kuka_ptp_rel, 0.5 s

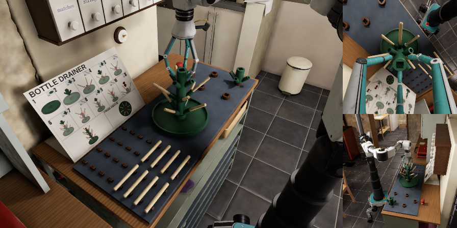R joints 102 66 -104 126 91 -84 -25, 471 -290 248, 1 1 -100, 9 100 1, 52, tips 0 -32 200, 28 16 200, -28 16 199. Torso joints 535. Camera 333 480 723, 17 -73 -66, -97 -23 0

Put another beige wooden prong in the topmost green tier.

PTP_REL {A1 6.01, A2 -9.28, A3 3.31, A4 -3.52, A5 8.46, A6 -4.28, A7 -7.74}
GRIP(51.7)
SET_torso({t1 -2.6})
